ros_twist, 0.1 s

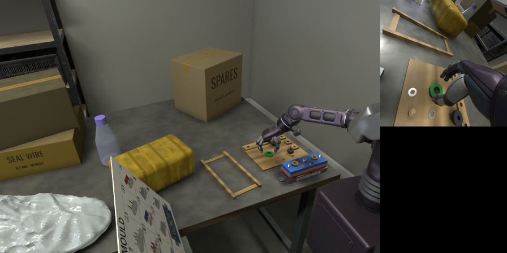R 598 -60 38, 0 0 -100, 37 93 0, 43, tips 13 11 104, 20 67 105, 5 67 105, -9 34 56, -18 33 51. Base. Camera -256 405 741, 84 -14 -52, -20 -98 -7

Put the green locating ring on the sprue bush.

twist: {linear: {x: 0.005, y: -0.009, z: -0.013}, angular: {x: 0.00, y: 0.00, z: 0.00}}
gripper: {position: 0.044}
thumb: {thumb_x: 0.000, thumb_y: 0.000, thumb_z: 0.000}
index: {index_x: 0.000, index_y: 0.000, index_z: 0.000}
middle: {middle_x: 0.000, middle_y: 0.000, middle_z: 0.000}
ring: {ring_x: 0.000, ring_y: 0.000, ring_z: 0.000}
little: {little_x: 0.000, little_y: 0.000, little_z: 0.000}
cmd_vel: {linear: {x: 0.000, y: 0.000}, angular: {z: 0.00}}
